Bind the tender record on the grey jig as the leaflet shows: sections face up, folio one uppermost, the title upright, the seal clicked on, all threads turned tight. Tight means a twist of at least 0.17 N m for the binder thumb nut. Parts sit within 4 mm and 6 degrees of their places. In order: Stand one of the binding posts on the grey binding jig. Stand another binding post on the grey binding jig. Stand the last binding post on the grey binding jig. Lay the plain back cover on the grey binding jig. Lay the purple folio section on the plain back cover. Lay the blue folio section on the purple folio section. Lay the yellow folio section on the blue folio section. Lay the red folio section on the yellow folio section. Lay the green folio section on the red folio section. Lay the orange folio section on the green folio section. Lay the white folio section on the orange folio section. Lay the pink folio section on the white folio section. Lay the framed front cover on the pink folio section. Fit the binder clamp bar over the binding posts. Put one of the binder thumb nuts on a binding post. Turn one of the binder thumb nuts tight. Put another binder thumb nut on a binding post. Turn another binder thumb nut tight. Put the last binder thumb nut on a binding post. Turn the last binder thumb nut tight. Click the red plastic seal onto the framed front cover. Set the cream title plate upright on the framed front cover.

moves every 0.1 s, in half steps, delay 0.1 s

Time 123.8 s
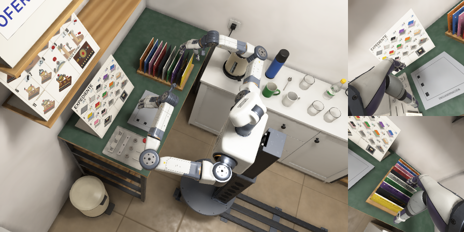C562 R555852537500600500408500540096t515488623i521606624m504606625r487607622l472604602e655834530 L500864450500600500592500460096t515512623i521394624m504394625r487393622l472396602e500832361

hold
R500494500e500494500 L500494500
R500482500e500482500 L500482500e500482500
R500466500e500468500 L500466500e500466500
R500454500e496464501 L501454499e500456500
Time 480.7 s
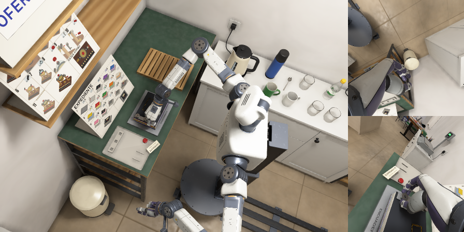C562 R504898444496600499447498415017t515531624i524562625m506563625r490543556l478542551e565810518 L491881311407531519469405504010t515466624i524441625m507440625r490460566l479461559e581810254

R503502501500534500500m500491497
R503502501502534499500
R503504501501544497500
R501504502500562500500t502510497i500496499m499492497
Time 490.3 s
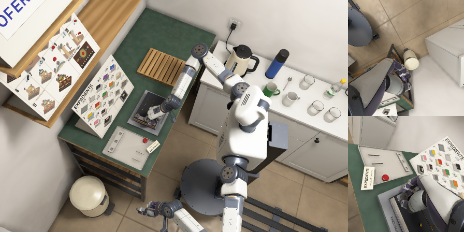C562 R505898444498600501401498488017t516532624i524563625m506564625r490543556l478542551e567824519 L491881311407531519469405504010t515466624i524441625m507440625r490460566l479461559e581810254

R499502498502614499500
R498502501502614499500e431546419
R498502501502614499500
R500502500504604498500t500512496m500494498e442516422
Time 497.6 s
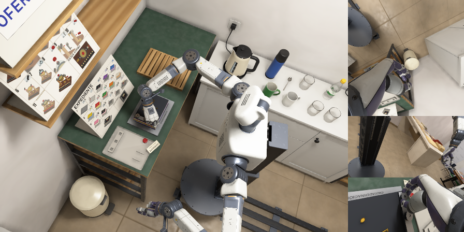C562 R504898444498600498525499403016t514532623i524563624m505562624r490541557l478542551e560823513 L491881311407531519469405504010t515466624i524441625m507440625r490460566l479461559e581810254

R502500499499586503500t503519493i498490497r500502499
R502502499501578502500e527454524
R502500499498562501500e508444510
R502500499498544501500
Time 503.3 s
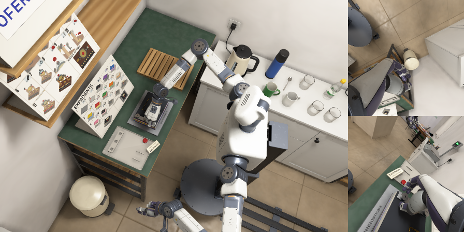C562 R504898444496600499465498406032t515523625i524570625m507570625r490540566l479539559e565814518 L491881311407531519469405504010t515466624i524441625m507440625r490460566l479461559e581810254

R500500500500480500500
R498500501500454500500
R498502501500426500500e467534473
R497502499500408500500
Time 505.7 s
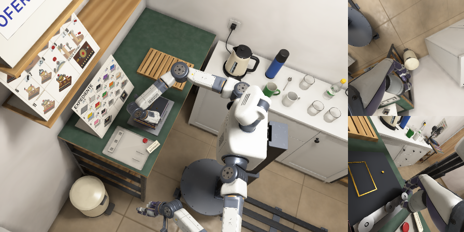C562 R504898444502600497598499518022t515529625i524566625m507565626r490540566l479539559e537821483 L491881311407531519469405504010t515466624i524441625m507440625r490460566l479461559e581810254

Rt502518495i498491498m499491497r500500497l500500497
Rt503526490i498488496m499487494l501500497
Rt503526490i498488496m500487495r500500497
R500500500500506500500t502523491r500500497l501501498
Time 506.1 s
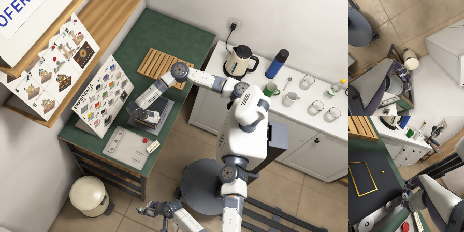C562 R504898444502600497598499518016t516533624i523563625m506564625r490540563l479539557e537821483 L491881311407531519469405504010t515466624i524441625m507440625r490460566l479461559e581810254

R500502500500518500500t501518494i499491497m500490496l501501498
R503502501500544500500t500511497i500495499m500493498r500500497l500500498
R503502501500580500500t500509497i500496499m499494498l500500498
R501502502499602498500i499497499r500501497l500500498e537510564
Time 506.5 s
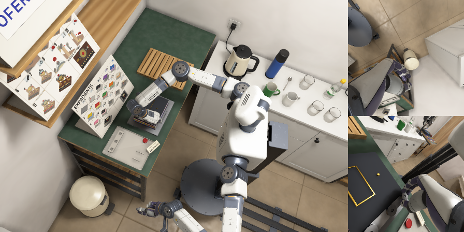C562 R504898444501600498599499483017t515532624i524563625m507564625r490540559l479540554e540823488 L491881311407531519469405504010t515466624i524441625m507440625r490460566l479461559e581810254

R501502502497610499500t500509497m500495498l500501498
R503502501498610501500m500494498e559500584
R503502501498610501500t501514496i499495499m500492497r500501499l500501499
R502502499498612501500t502517495i499494499m499491497l500501499e574490581
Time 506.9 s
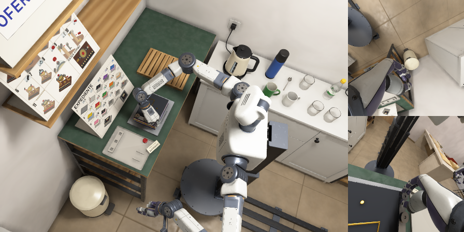C562 R504898444498600497555499416017t514531624i523563625m506564625r490541557l479541552e552823505 L491880311407531519470405504010t515466624i524441625m507440625r490460566l479461559e581810254

R502502499498612501500t502518494i499493498m499490496r499501499
R502502499498602501500t502517495i499494498r499501499e559472554
R502502499498586501500t502515495i499495498m500492497
R500502500500574500500t502515496r500501499
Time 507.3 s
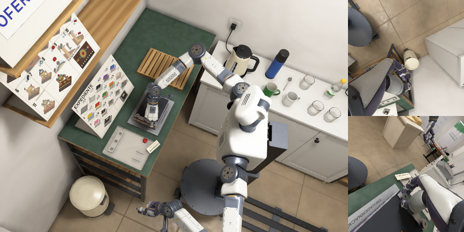C562 R504898444497600499490498400016t514532624i523562625m506564625r490542556l478541551e562820515 L491880311407531519470405504010t515466624i524441625m507440625r490460566l479461559e581810254

R499502498500564500500t502514496i499496499e507448505
R501502497498548501500e491440491
R500502500498532501500
R499502498500528500500e479444477
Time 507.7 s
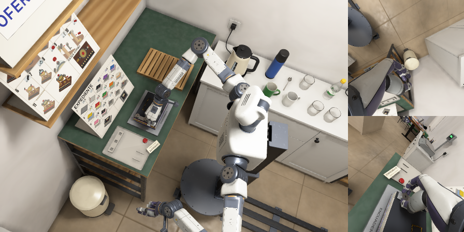C562 R505898444496600499449497414017t514532624i523563625m506564625r490543556l478541551e564807517 L491881311407531519469405504010t515466624i524441625m507440625r490460566l479461559e581811254

R500502500501528497500t502512497i500496499m500493498e471440468
R502502499499526498500e486466483
R502502499499526498500t502511497e510514510
R500502500500528500500t502511497i499497499m500494498
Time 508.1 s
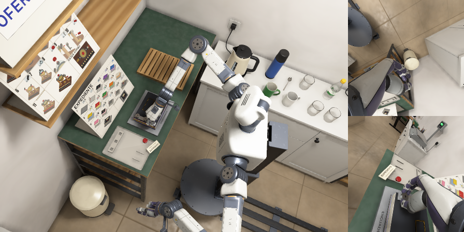C562 R505898444497600500433498426017t513531624i524562625m506564625r490543556l478541551e562800514 L491881311407531519469405504010t515466624i524441625m507440625r490460566l479461559e581810254

R500502500500536500500t503509497i499499499m500495498
R500504500502560499500t503508498i500499500e524578523 Le499500498
R498504501502584499500t503509498m500494498
R497502499500600500500t503513497i499495499m500492498e483566486
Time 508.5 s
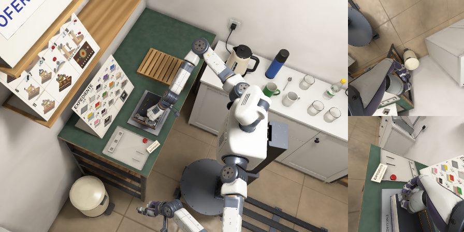C562 R505898444497600502409498460018t515531624i524563625m506564625r490543556l478541551e566816519 L491880311407531519470405504010t515466624i524441625m507440625r490460566l479461559e581810254

R497502499500610500500t502515495i499494498m499491497
R496502500500614500500t502513496m499492497e440552444
R497502499500614500500t502511497i499496499m499493498
R498502501502614499500t502510497i499497499e429534420
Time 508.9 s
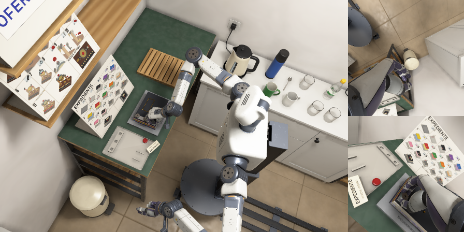C562 R504898443498600502405498530017t515532624i524562625m506564625r490543556l478541551e559824512 L491880311407531519469405504010t515466624i524441625m507440625r490460566l479461559e581810254

R498502501501612497500
R500502500503604496500t501509498m500494498e448522426
R502502499503588496500e452490433
R502502499501558497500e467478456
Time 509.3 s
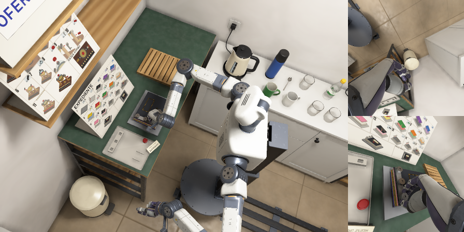C562 R504898443500600502460498592017t515531624i523563625m506564625r490543556l478541551e544830493 L491880311407531519469405504010t515466624i524441625m507440625r490460566l479461559e581810254

R503502501501524497500
hold
R503502501t501508498i500498500
Rt501507498m500495498
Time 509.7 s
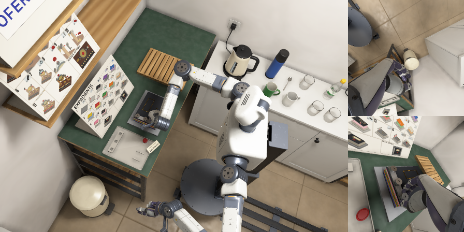C562 R504898443501600502470498595017t515531624i523563625m506564625r490543556l478541551e542828491 L491881311407531519469405504010t515466624i524441625m507440625r490460566l479461559e581810254

Rt500503499i500499499m500498499
Rt500499500i500501500m500501500
Rt500497500i500503500m500503500
Rt500495500i500505500m500505500
Rt500493500i500506500m500506500r500500503l500500502
Rt500495500i500504500m500503500r500499503l500499503
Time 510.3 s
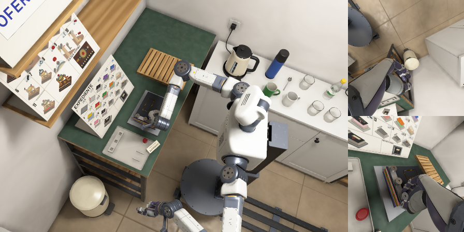C562 R504898443501600502470498595026t514527624i524567625m506568625r490543556l478541551e542828491 L491881311407531519469405504010t515466624i524441625m507440625r490460566l479461559e581810254

Rr500498507l501498506
Rr500499504
Rr500500504l500500503e505518502
Rr500500502l500500502e512538505
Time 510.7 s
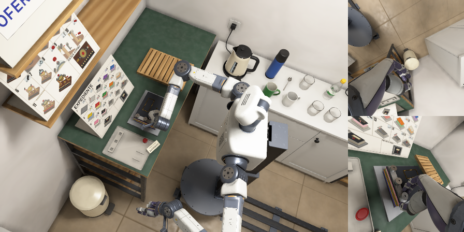C562 R504898443502600502470498595032t514523624i524570625m506571625r490541562l479539557e542828491 L491881311407531519469405504010t515466624i524441625m507440625r490460566l479461559e581810254

Rr500500502e516550505
Rr500500502e517550502
R500500500500492500500l500500501
R500498500501478502500r500499501e502484512
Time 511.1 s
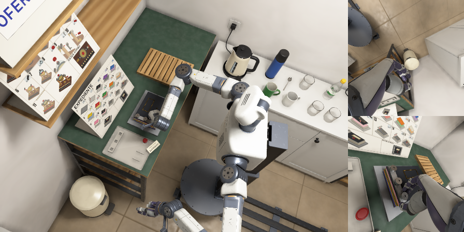C562 R504898443502600502469499595032t514523624i524570625m506570625r490541565l478539558e545838492 L491880311407531519469405504010t515466624i524441625m507440625r490460566l479461559e581810254

R500498500501454502500r500499501e503456526
R501498502500420500500
R503500501500398500500
R504500503500392500500
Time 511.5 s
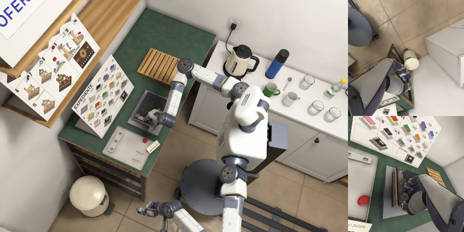C562 R504898443500600503431498572032t514523624i524570625m506570625r490540566l478540559e548831498 L491881311407531519469405504010t515466624i524441625m507440625r490460566l479461559e581810254

R504500503500390500500
R503500501498388501500e571460573
R501500502498388501500
R501500502499392498500e548448542
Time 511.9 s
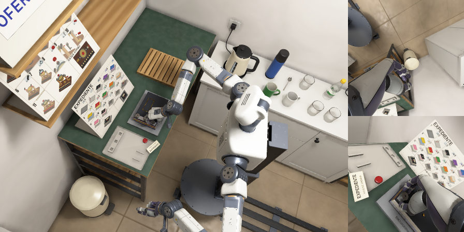C562 R505898443498600503400498498032t514523624i524570625m506570625r490540566l478540559e560824513 L491880311407531519470405504010t515466624i524441625m507440625r490460566l479461559e581810254

R501498502498408501500
R496496502496442502500
R496498502498468501500e499468498
R498500501497478499500
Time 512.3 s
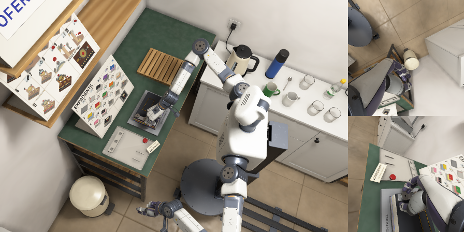C562 R505898444497600502417498445032t514523624i524570625m506570625r490540566l478540559e567814519 L491881311407531519469405504010t515466624i524441625m507440625r490460566l479461559e581810254

R500500500499480498500
R500498500500480500500
R500500500500480500500
R500500500500480500500
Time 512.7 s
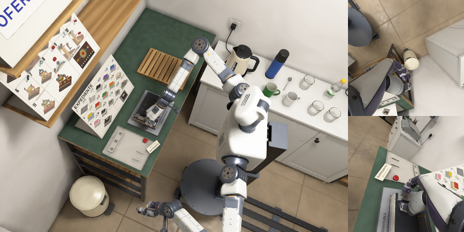C562 R505898444497600501428498431032t514523624i524570625m506570625r490540566l478540559e565806517 L491880311407531519469405504010t515466624i524441625m507440625r490460566l479461559e582811254

R500500500500480500500
R502500499499478498500
R500500500499480498500
R494500501501478502500
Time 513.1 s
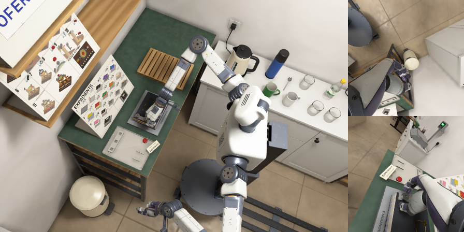C562 R505898444497600500440498420032t514523624i524570625m506570625r490540566l478540559e559796511 L491881311407531519469405504010t515466624i524441625m507440625r490460566l479461559e581811254

R497502499501472502500
R502500504500466500500
R501500506500464500500e528578530
R501500502500462500500
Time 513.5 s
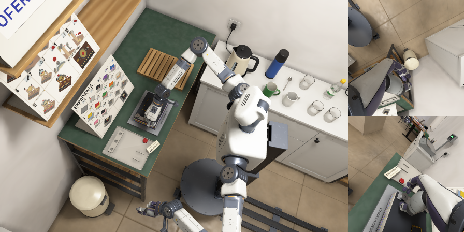C562 R504898444496600499460498409032t514523624i524570625m506570625r490540566l478540559e564810517 L491880312407531519469405504010t515466624i524441625m507440625r490460566l479461559e581811254

R499500498500464500500e507556505
R498500496500450500500e497560495
R499502503500420500500
R497502504500400500500
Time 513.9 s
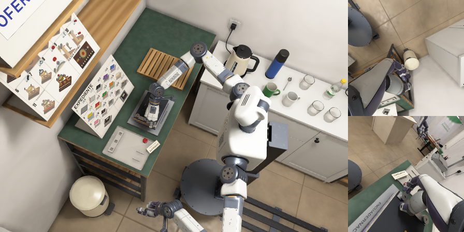C562 R504898444497600499491498400032t514523624i524570625m506570625r490540566l478540559e565820517 L491880311407531519469405504010t515466624i524441625m507440625r490460566l479461559e581811254

R497500499500390500500
R496500497502388499500
R496500497502390499500e428500418
R499500498503390501500
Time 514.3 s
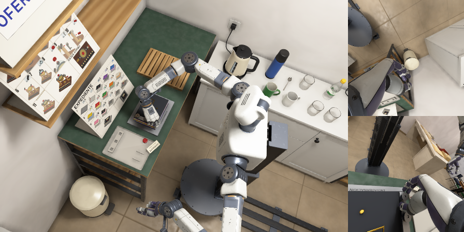C562 R504898444499600496566498425032t514523624i524570625m506570625r490540566l478540559e553827505 L491881311407531519469405504010t515466624i524441625m507440625r490460566l479461559e581810254

R499498498503388501500e441482416
R497500499503394501500
R496500500503408501500e465480440
R497500499504430500500
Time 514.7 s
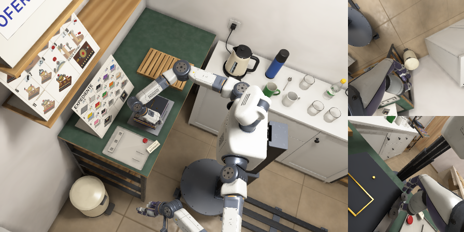C562 R504898444502600495600498502032t514523624i524570625m506570625r490540566l478540559e539824486 L491881311407531519469405504010t515466624i524441625m507440625r490460566l479461559e581810254

R498498501504466500500
R499500503503490501500
hold
hold
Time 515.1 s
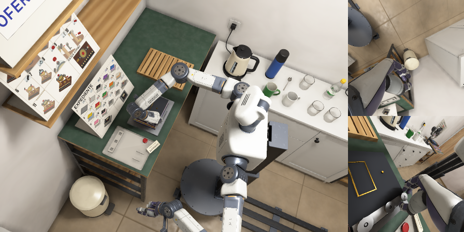C562 R504898444502600497598498518032t514523624i524570625m506570625r490540566l478540559e538823483 L491881311407531519469405504010t515466624i524441625m507440625r490460566l479461559e581810254

hold
Rt501505500i500497500m500495500
Ri500491500
Ri500494500m500495500
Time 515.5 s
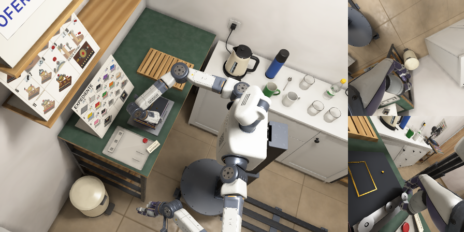C562 R504898444502600498598498518028t515526624i524568625m506568625r490540566l478540559e538823483 L491881311407531519469405504010t515466624i524441625m507440625r490460566l479461559e581810254

Rt500504500i500496500m500495500
Rt500504500i500497500m500495500
R499500498t500504500m500499500
Rt501513496i499494498m500494497r500500499
Rt503528489i498487495m500486493r500500497l501500498
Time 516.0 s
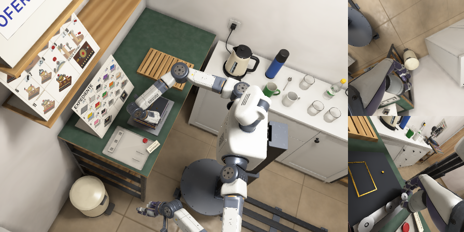C562 R504898444502600498598498518019t515529625i524562626m506563626r490540566l478540559e537823483 L491881311407531519469405504010t515466624i524441625m507440625r490460566l479461559e581810254

hold
Rt501520492i498490496m499489495r500500497l501501497
R500500500t501518494m499490496r500500497
R500500500500504500500t501517494i498491497r500500497l500500498
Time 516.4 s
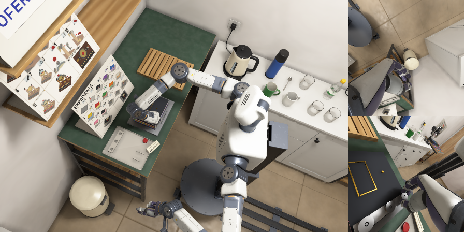C562 R504898444502600498598498518015t516532624i524562625m506563625r490540563l479540557e537823483 L491881311407531519469405504010t515466624i524441625m507440625r490460566l479461559e581810254

R500500500500514500500r500500497l500500498
R501500502500550500500t502516494m500491496r500500497l500500498
R501500502498586501500l500501498e529508553
R501502502498604501500t502517494r500501498l500501498
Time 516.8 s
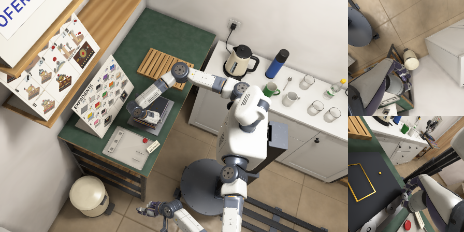C562 R504898444501600497600498491016t515532623i524562625m506562625r490540559l479540554e541825489 L491881311407531519469405504010t515466624i524441625m507440625r490460566l479461559e581810254

R501500502500610500500t502521492i497488496m500489495l500501498e548504576
R503500501500612500500t503525490i497486495m500487494r500501499
R503500501498614501500t504528488i497485494m500486493r500501499e573498588
R503500501498612501500
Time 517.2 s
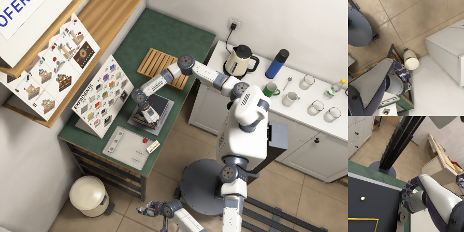C562 R504898444499600498568499427015t515532623i524562625m506562624r490541557l478542552e549825501 L491881311407531519469405504010t515466624i524441625m507440625r490460566l479461559e581811254

R503502501498612501500m500486494r499501499e572484570
R504500498498596501500t504527489i497486495m499487494r499501499
R504500498498578501500t504525490m499487495e539470534
R502502499498572501500t504523491i497488496m500488495r500501499e523448522
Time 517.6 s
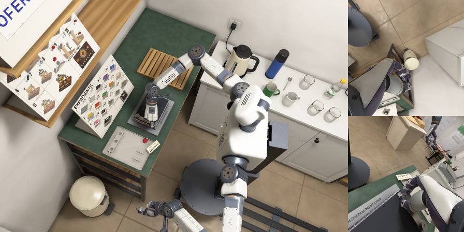C562 R504898444498600499496499400015t514532623i524561625m506562625r490542556l478542551e563822516 L491881311407531519470405504010t515466624i524441625m507440625r490460566l479461559e581810254

R502500499499560503500t505522491i498489496m500489495
R502500499501544502500t505521492
R502502499500538500500i498489496m500489495
R502500499500536500500t505520493m500490496e485448485
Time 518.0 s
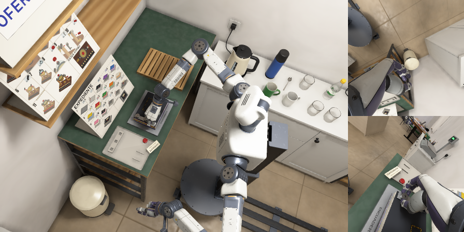C562 R504898444496600500450498413015t514532623i524561625m505562625r490543556l478542551e565810518 L491881311407531519469405504010t515466624i524441625m507440625r490460566l479461559e581810254

R502500499499536498500
R502502499499536498500
R504502498499544498500
R502502499500560500500
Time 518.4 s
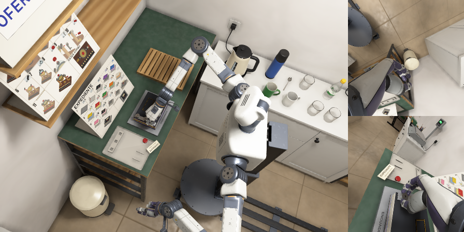C562 R504898444496600500432498427015t513532623i524561624m505562625r490543556l478542551e565807517 L491881311407531519469405504010t515466624i524441625m507440625r490460566l479461559e581811254

R500502500500572500500t507521492m500488495e509564504
R499500498500584500500
R499502498502598499500t508522492i497488496
R499502498502610499500e444550451
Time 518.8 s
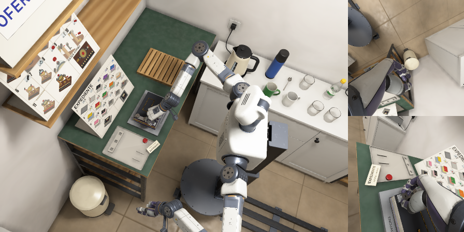C562 R504898444497600502402498478015t513532623i524561625m505563625r490543556l478542551e565824517 L491881311407531519469405504010t515466624i524441625m507440625r490460566l479461559e581810254

R499502498500616500500t507523491
R499502498500614500500e431544424
R499502498501614497500
R500502500503610496500e447544420
